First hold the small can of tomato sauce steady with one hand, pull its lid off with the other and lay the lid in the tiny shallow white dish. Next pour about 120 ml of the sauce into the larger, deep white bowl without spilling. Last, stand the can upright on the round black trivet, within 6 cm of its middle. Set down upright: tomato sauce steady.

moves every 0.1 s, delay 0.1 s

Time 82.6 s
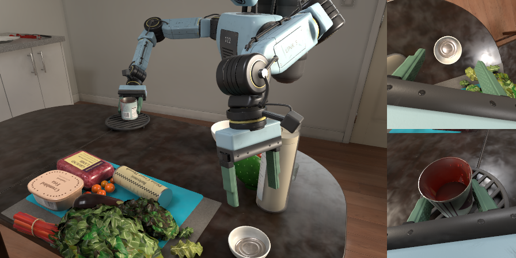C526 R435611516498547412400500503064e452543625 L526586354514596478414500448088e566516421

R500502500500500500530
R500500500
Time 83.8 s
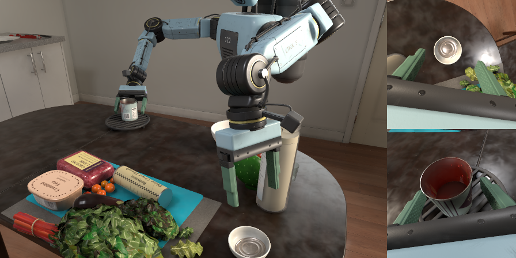C526 R435611517498547412400500503101e452544625 L526586354514596478414500448088e566516421

R501480520500500500505
R501475524
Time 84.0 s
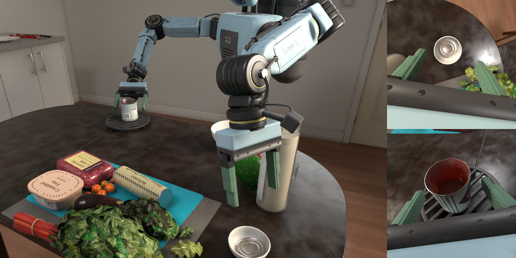C526 R435607521497547412400500503105e453541628 L526586354514596478414500448088e566517421

R500471524500500499504
R500471521
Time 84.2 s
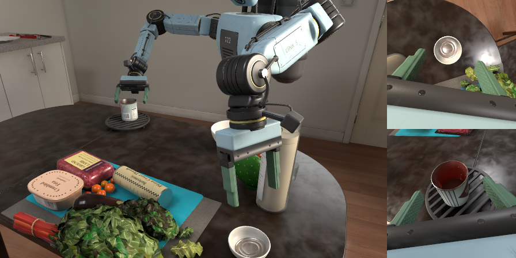C526 R435602526497547412400500503110e455536633 L526586354514596478414500448088e567517421

R500474517
R500481512
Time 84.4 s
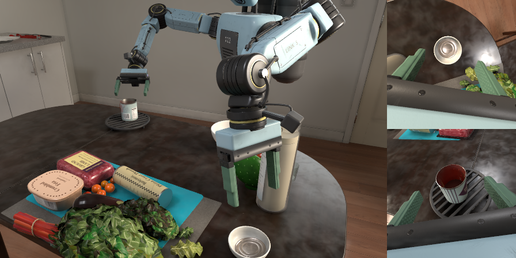C526 R435594531497547412400500503109e458526638 L526586354514596478414500448088e567516421

R500488507
R500494502
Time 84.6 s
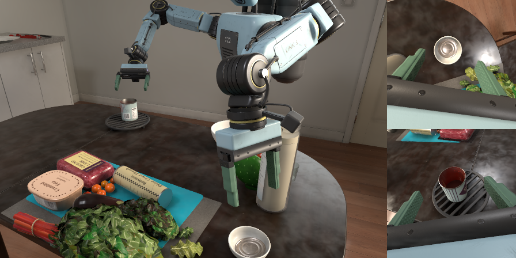C526 R435591533497547412400500503109e458524639 L526586354514596478414500448088e567516421

R500498500
hold
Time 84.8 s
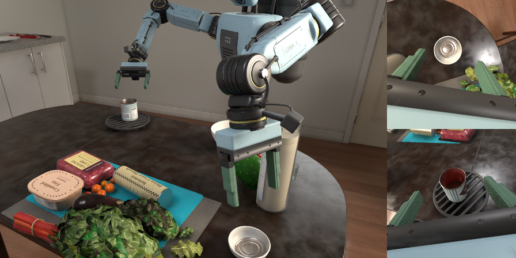C526 R435590533498547412400500503109e459522640 L526586354514596478414500448088e566516421

hold
hold
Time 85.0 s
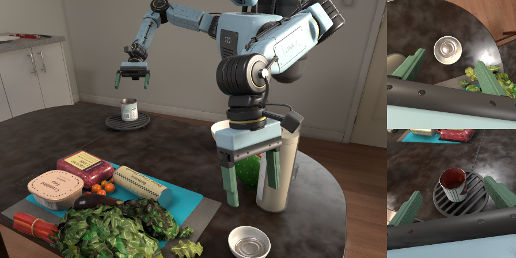C526 R435590533498547412400500503109e459522640 L526586354514596478414500448088e566516421

hold
hold
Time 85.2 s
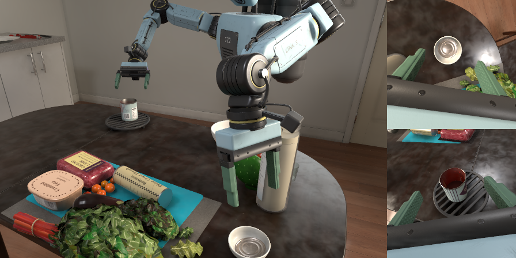C526 R435591533498547412400500503109e459522640 L526586354514596478414500448088e567516421

hold
hold
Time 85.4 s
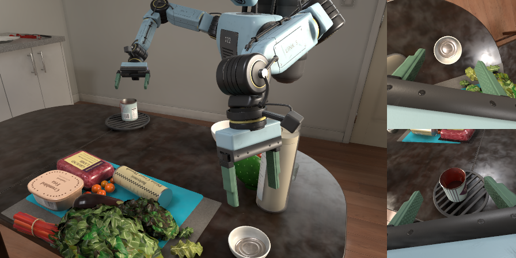C526 R435591533498547412400500503109e459522640 L526586354514596478414500448088e567516421

hold
hold
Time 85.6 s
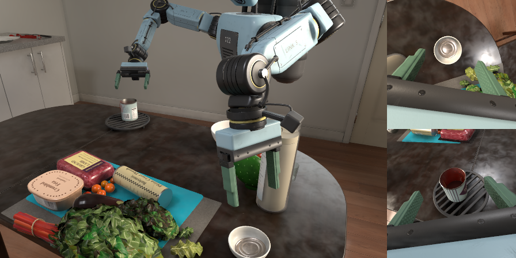C526 R435591533498547412400500503109e459522640 L526586354514596478414500448088e567516421

hold
hold
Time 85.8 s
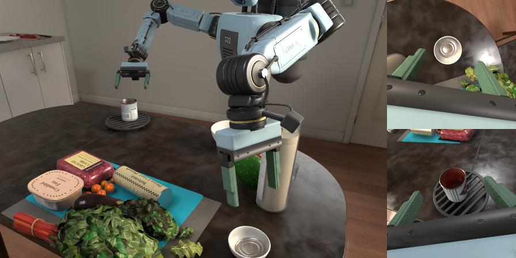C526 R435591533498547412400500503109e459522640 L526586354514596478414500448088e567516421

hold
hold
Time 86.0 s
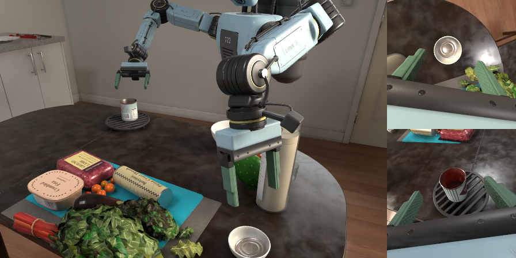C526 R435591533498547412400500503109e459522640 L526586354514596478414500448088e567516421

hold
hold
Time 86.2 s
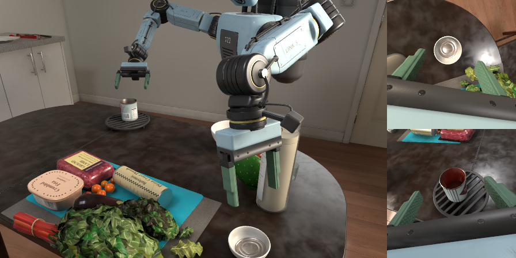C526 R435591533498547412400500503109e459522640 L526586354514596478414500448088e567516421

done
